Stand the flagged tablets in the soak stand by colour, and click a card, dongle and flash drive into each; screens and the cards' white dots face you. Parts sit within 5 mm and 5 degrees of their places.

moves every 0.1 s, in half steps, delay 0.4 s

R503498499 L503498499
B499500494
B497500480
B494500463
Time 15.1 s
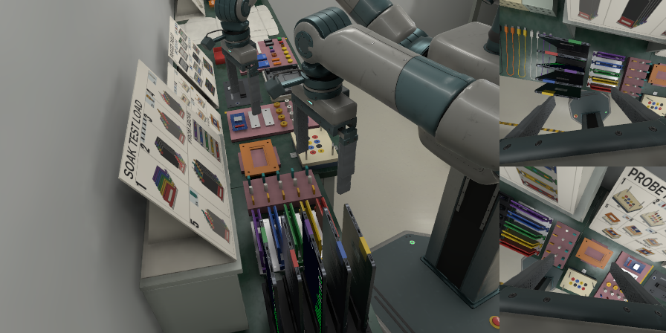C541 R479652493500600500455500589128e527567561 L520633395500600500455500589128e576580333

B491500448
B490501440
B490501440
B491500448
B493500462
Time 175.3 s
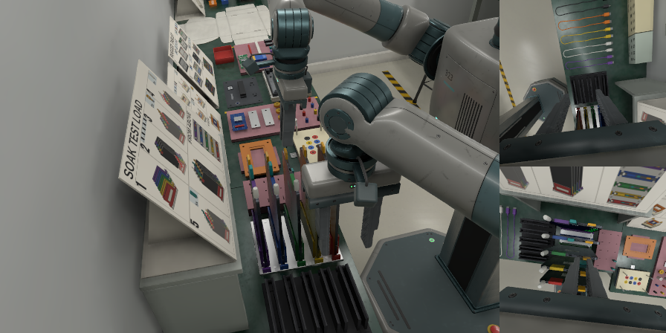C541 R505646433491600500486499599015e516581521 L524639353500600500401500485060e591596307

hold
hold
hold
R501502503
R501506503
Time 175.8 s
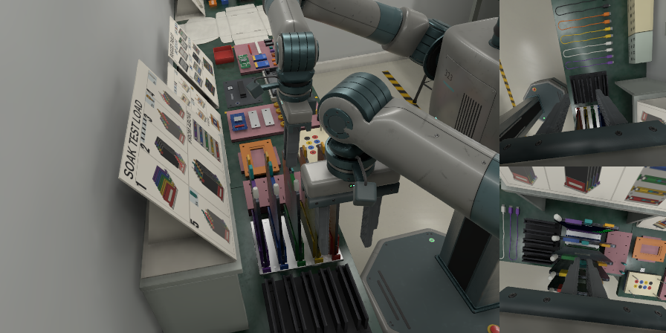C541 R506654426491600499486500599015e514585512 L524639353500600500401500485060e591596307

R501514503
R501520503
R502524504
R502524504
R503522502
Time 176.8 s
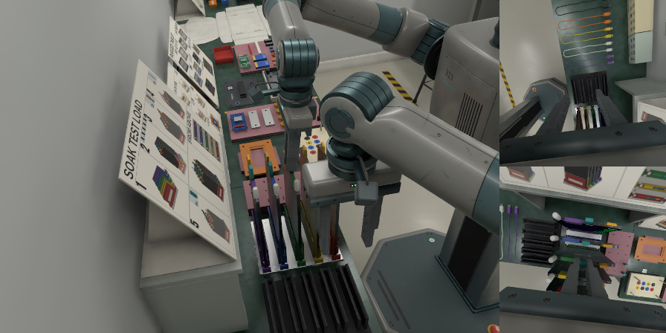C541 R506657426491600499486500599015e513587512 L524639353500600500401500485060e591596307

R501500503500500500515
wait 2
R503494502
R503490502
R503472502
R502448504
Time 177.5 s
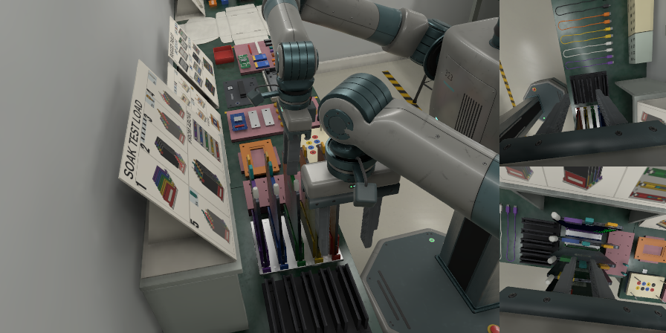C541 R505658426491600499486500599030e513587512 L524639353500600500401500485060e591596307

R502426511e517466506
R504418524e519462519
R504442564e513474558
R504478606e506494599
R504522640e499520632
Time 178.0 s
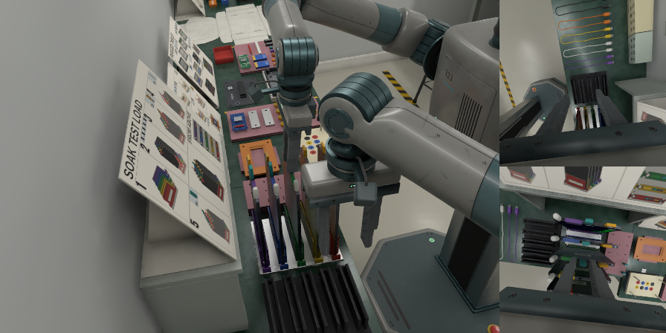C541 R505655426491600499486500599030e514586512 L524639353500600500401500485060e591596307

R502558655e500540646
R504592647e498560638
R507618632e497574625
R508638614e495584606
R510650601e495590591
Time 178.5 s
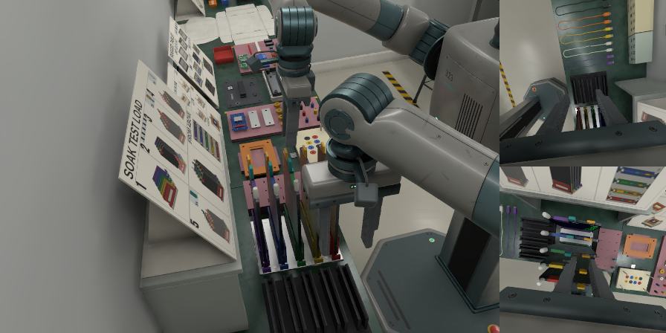C541 R506646439491600499486500599030e516581526 L524639353500600500401500485060e591596307

R512658590e495596579
R512660583e497598572
R511660580e501602567
R511654576e505596560
R511628561
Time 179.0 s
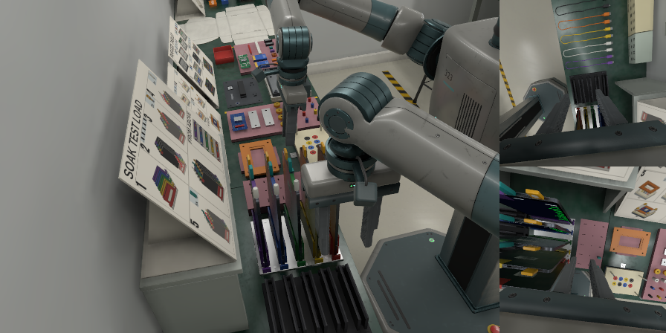C541 R506669465491600498486500599030e516595551 L524639353500600500401500485060e591596307

R509594546
R506556528
hold
hold
hold
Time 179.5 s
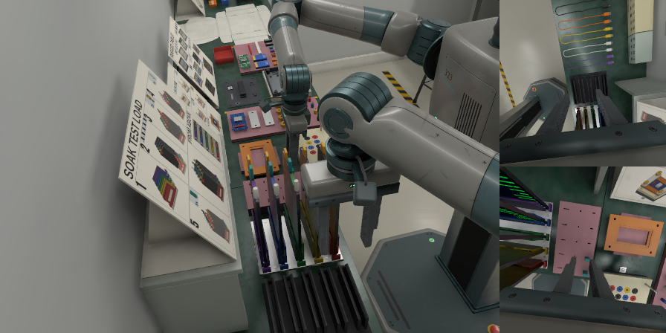C541 R508700480491600499486500599030e516614564 L524639353500600500401500485060e591596307

hold
hold
R502518501
R502536501
R502550501
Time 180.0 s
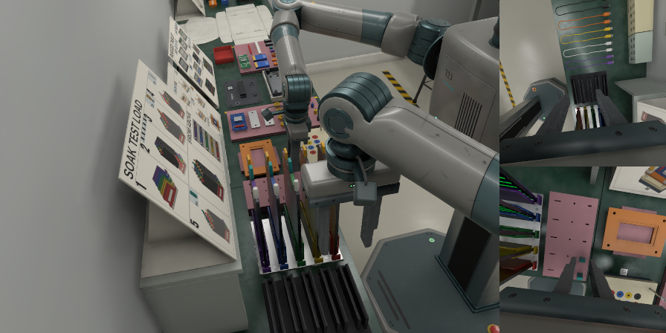C541 R509707484491600499486500599030e517618567 L524639353500600500401500485060e591596307

R500548500
R502534501
hold
hold
hold
hold
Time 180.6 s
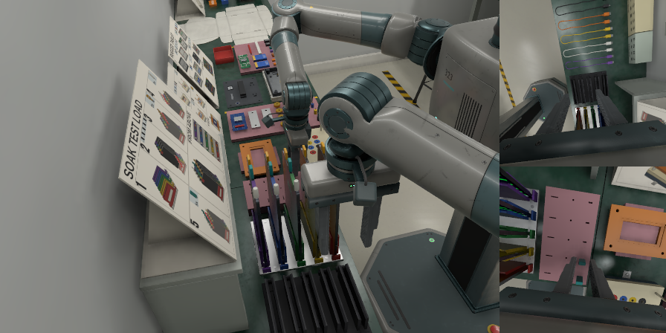C541 R509714484491600499486500599030e516623566 L524639353500600500401500485060e591596307

R500498500500500500470
hold
hold
hold
hold
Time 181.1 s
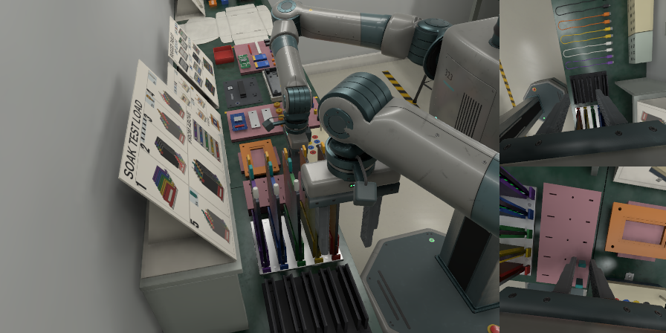C541 R509716484491600499486500599030e516624566 L524639353500600500401500485060e591596307

hold
R502480501
R502456501e503470502
R503412495e506446502
R504376486e508426495
R508354465e503408476
R511346445
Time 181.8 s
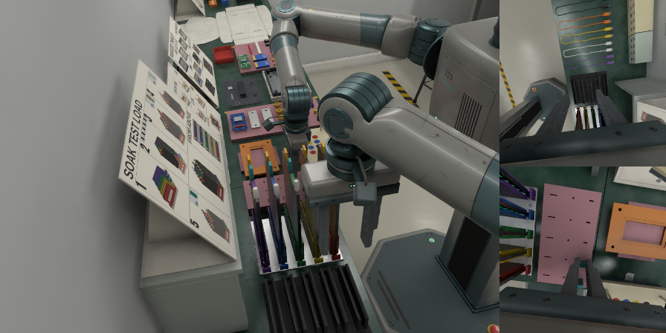C541 R509715483491600499486500599015e516624566 L524639353500600500401500485060e591596307

R514344429
R515342420
R517344414
R519344410e503404412
R520346404e508404405
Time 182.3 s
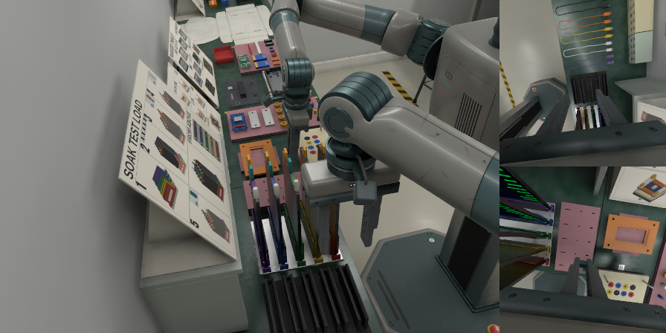C541 R509690478491600499486500599015e517610563 L524639354500600500401500485060e591596307

R520352397e510408398
R521370383e508420382
R523398373e507436369
R523450366e500464365
R522502372e492492370
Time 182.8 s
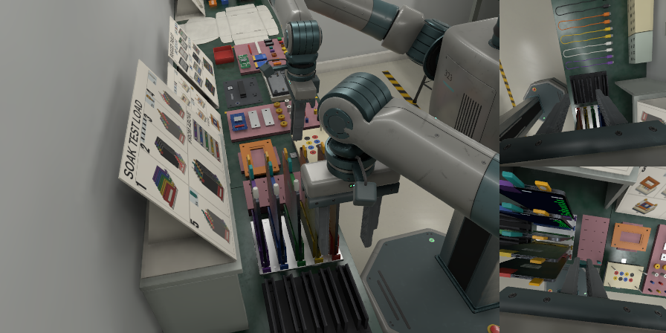C541 R512659460491600499486500599015e517590547 L524639353500600500401500485060e591596307

R518542400e487514397
R514558433
R507548467
hold
hold
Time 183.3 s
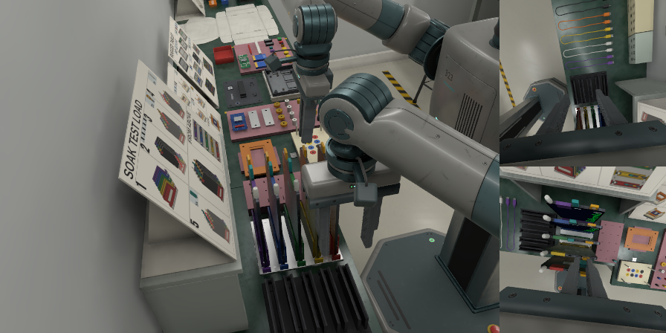C541 R516646434492600500486499599015e518578522 L524639353500600500401500485060e591596307

R503502499
hold
hold
R502504501
R501508503
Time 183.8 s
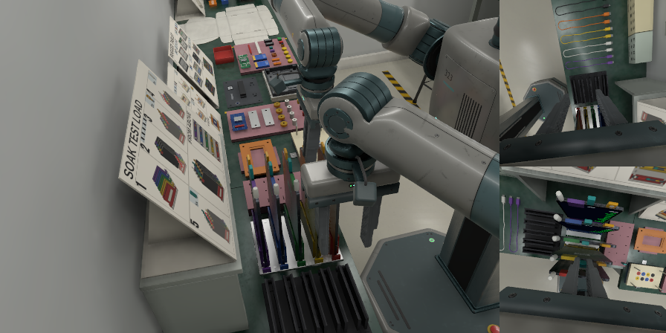C541 R517653428491600499486500599015e516581513 L524639353500600500401500485060e591596307

R503516502
R503520502
R503524502
R501524503
hold
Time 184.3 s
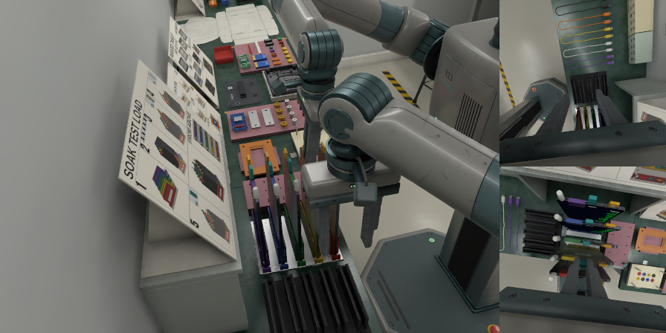C541 R517654428491600499486500599015e516582513 L524639353500600500401500485060e591596307

R501518503
R501514503
hold
hold
R501506503
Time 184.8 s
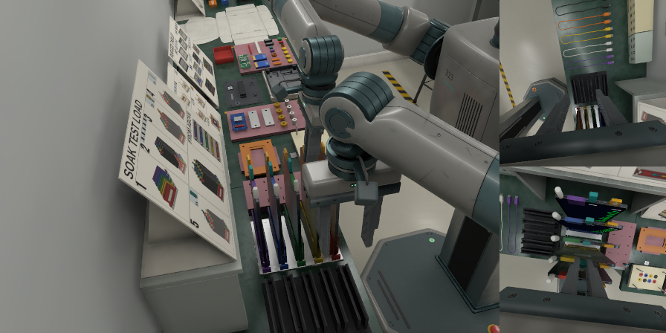C541 R517658428491600499486500599015e515583513 L524639353500600500401500485060e591596307

R501500503501498498515
hold
hold
R503494502
R503490502
R503472502
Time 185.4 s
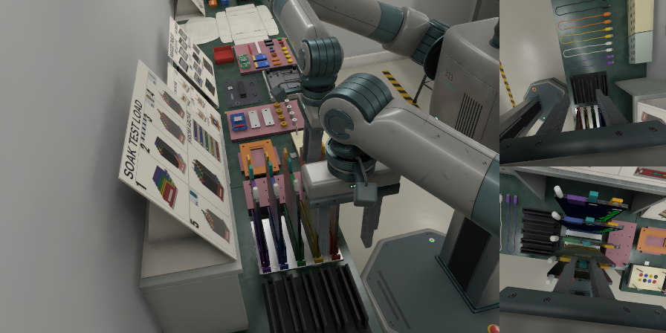C541 R517658428491600499485500599030e515584513 L524639353500600500401500485060e591596307

R502448504
R502424511
R504418524e520462524
R504440564e515474562
R505476605e509494602
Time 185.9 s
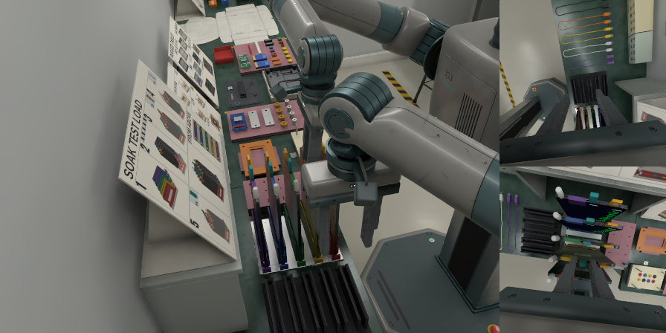C541 R517656428492600499485499599030e515583513 L524639353500600500401500485060e591596307

R504522640e502520636
R502558655
R503592649
R506618634
R508638614
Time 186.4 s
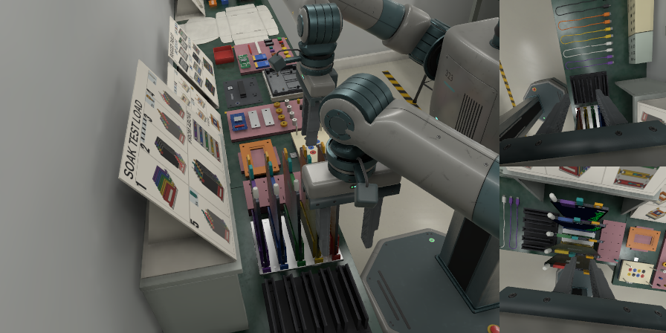C541 R517645438491600499485500599030e518578521 L524639353500600500401500485060e591596307

R510652601e491594593
R512658590500500500500e493598578
R512660583e495600568
R512660578e498604567
R511654576e503602563
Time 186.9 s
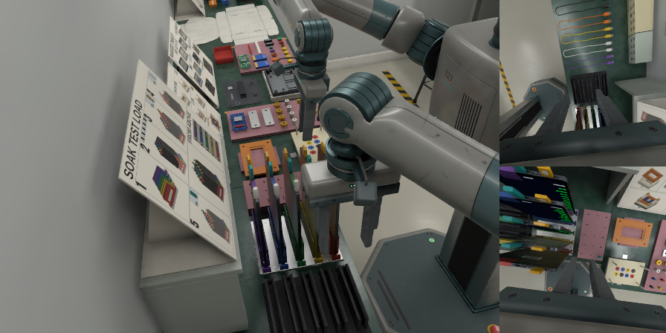C541 R518666465491600499485500599030e517589548 L524639353500600500401500485060e591596307

R510628563
R511596547
R506556528
hold
hold
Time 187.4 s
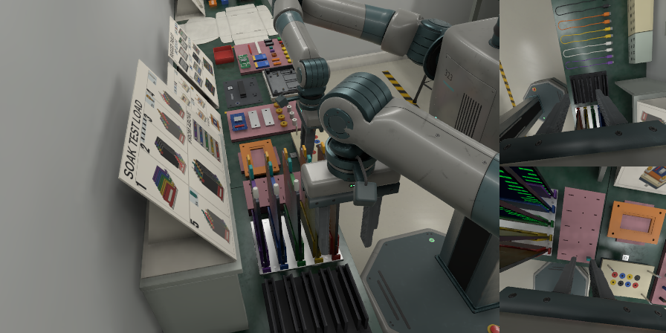C541 R519695479491600499485500599030e517609563 L524639353500600500401500485060e591596307

hold
hold
hold
hold
hold
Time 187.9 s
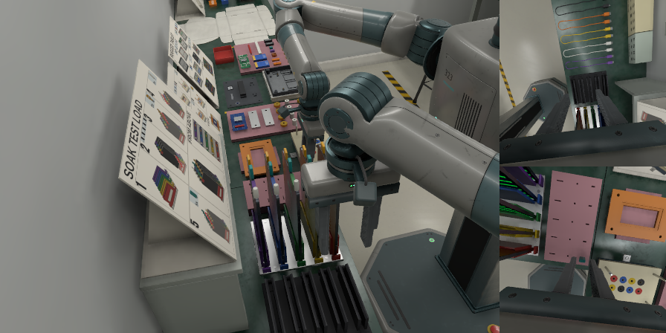C541 R520707485491600499485500599030e518618568 L524639353500600500401500485060e591596307

hold
R501498498
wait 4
R502518501
R502538501
R502550501
R502548501
R502534501
hold
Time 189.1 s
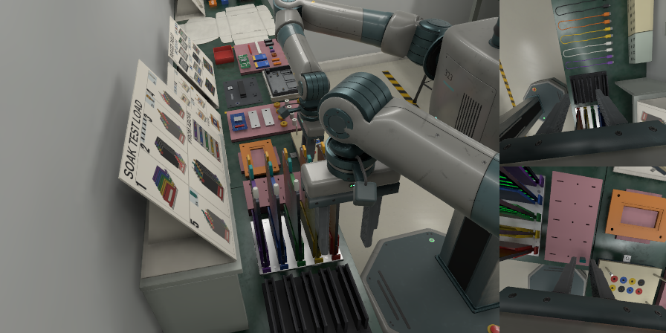C541 R520708485491600499485500599030e517618567 L524639353500600500401500485060e591596307

R502506501
hold
hold
R502498501500500500470
hold
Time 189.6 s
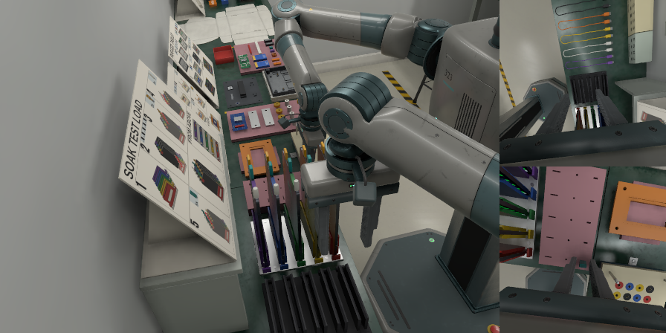C541 R520716485491600499485500599030e516624566 L524639353500600500401500485060e591596307

R502498501
hold
hold
hold
R502480501
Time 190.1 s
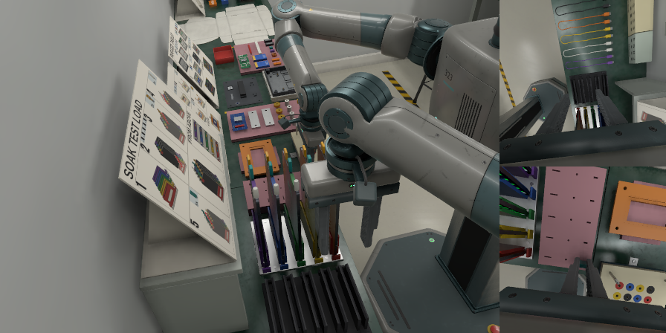C541 R520716485491600499485500599015e516624566 L524639353500600500401500485060e591596307

R502456501
R503414495e508440503
R504378486e509418496
R508354465e504400474
R511344445e499394452
R513344428e496394436
R515344417e499394423
R517344414e503398417
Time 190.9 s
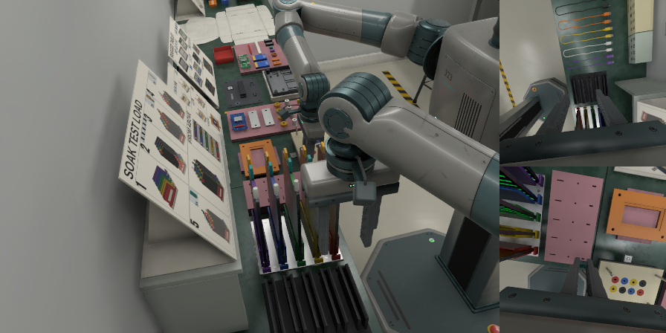C541 R520706484491600499485500599015e517617567 L524639354500600500401500485060e591596307

R517344409e508400413
R519346403e511404408
R520352397e514408400
R521370383
R524398371
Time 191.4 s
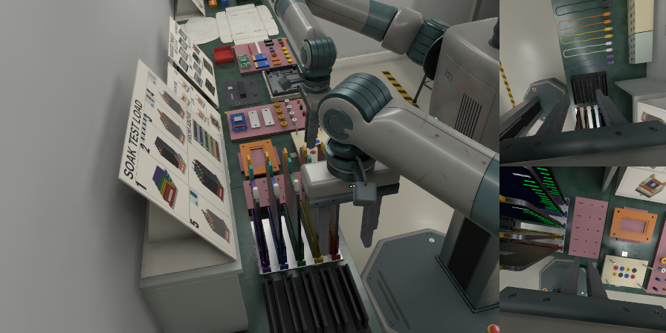C541 R522675471491600499485500599015e517595555 L524639353500600500401500485060e591596307

R525450367
R522502372
R518542400
R512558432
R507548467e490520460
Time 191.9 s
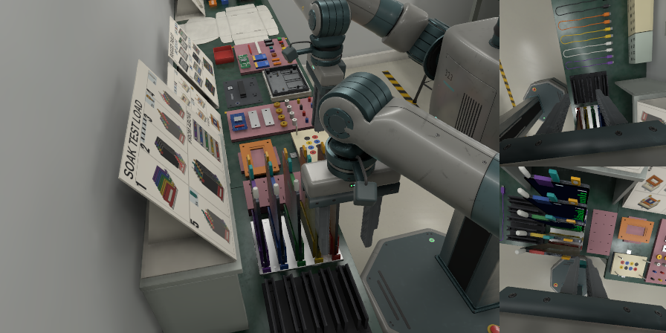C541 R525647449492600499485499599015e520577534 L524639353500600500401500485060e591596307

R504528486
hold
hold
hold
hold
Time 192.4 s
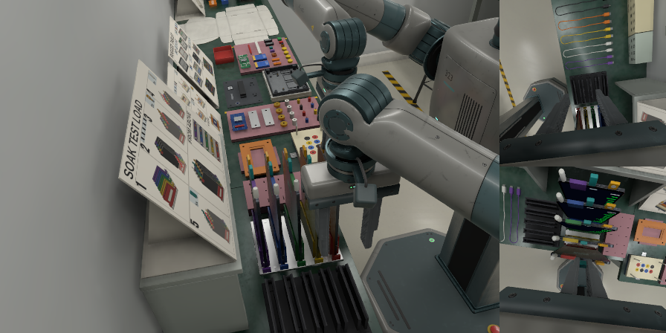C541 R528652430492600500485499599015e518578514 L524639353500600500401500485060e591596307

hold
hold
R501498506
hold
hold
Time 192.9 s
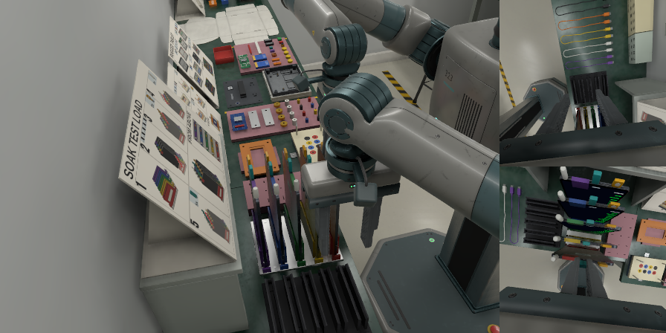C541 R528654429491600499485500599015e518578513 L524639353500600500401500485060e591596307

R502498504
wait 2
R503502502
R503508502
R503516502
R502520501
R501524503
R501524503
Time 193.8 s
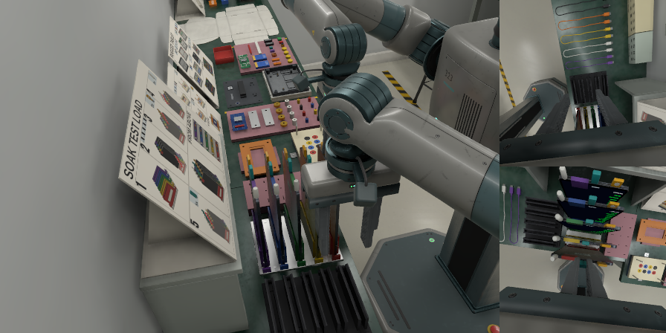C541 R528654429491600499485500599015e518578513 L524639353500600500401500485060e591596307

R502522504
hold
hold
hold
hold
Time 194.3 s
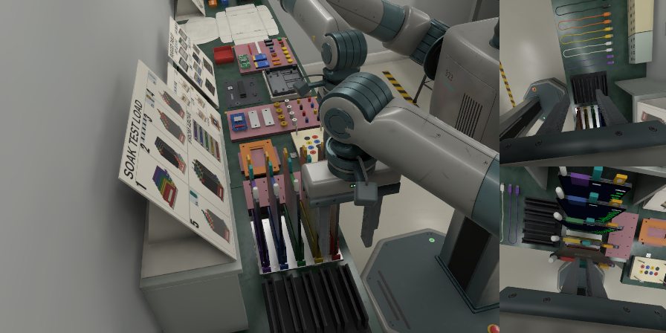C541 R528657429491600499485500599015e517579513 L524639353500600500401500485060e591596307

R501506503
R501502503500500500515
R501500503
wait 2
R503492502
R502476504
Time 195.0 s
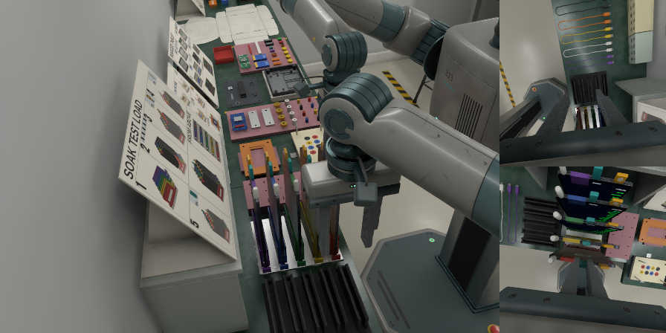C541 R528658429491600499485500599029e517580513 L524639353500600500401500485060e591596307

R502452504
R504426509
R509410523
R518418558e523462557
R525434599500500500530e523470595
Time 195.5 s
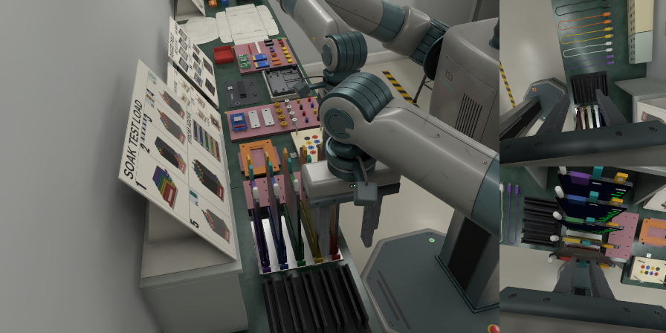C541 R528657429491600499485500599030e517580513 L524639353500600500401500485060e591596307

R532456633e523484628
R535472650e525498641
R532484633501500498500e523506625
R524492605e519508597
R516496565e511508557
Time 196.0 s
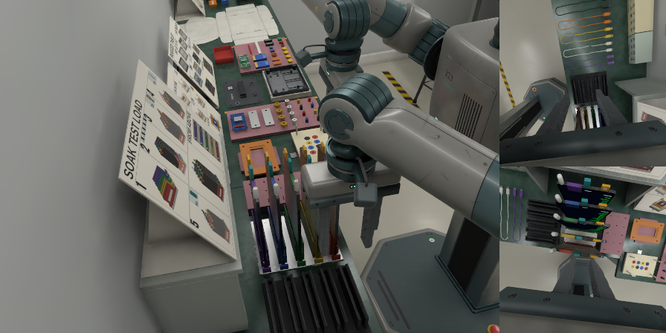C541 R530642436491600498485500599044e521573521 L524639353500600500401500485060e591596307

hold
hold
hold
hold
hold
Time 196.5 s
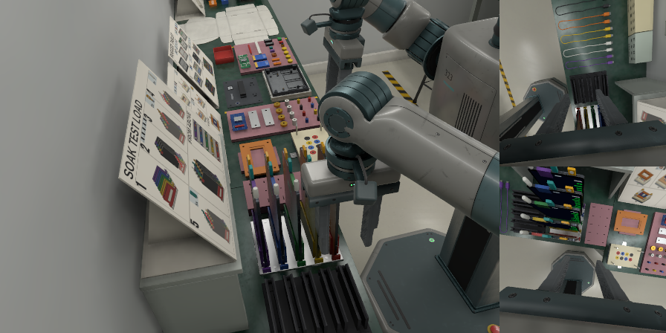C541 R535639459491600498485501599060e526572544 L524638354500600500401500485060e591596307

hold
hold
hold
hold
hold
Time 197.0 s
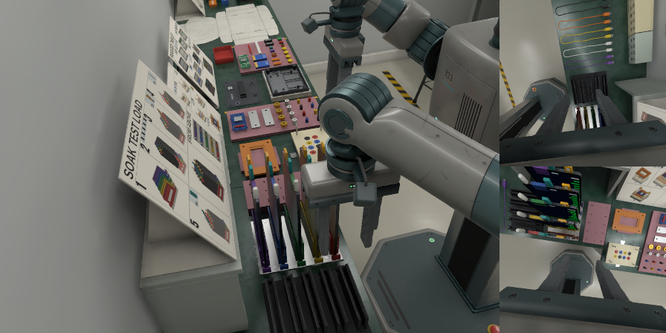C541 R536639461491600499485500599060e526572545 L524639353500600500401500485060e591596307

hold
hold
hold
hold
hold
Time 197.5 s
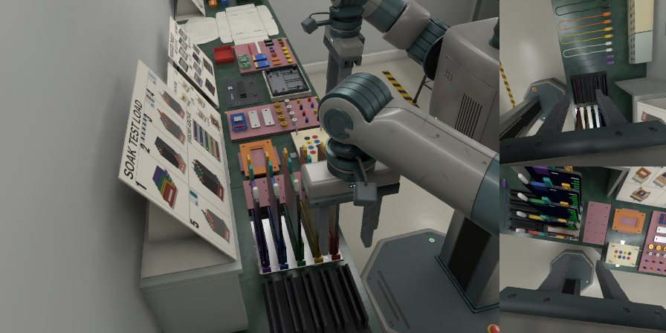C541 R536639461491600499485500599060e526572545 L524639353500600500401500485060e591596307

done
